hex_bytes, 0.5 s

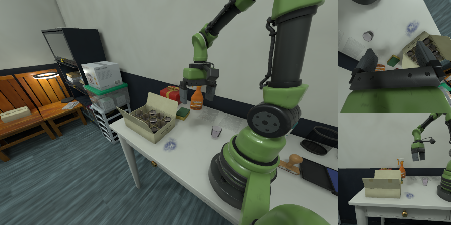R 101 187 381, 1 99 -14, -96 -3 -29, 94. Camera 1187, 0 55 84, 100 0 0

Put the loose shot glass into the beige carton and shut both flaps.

80565D91B8C47B9387000
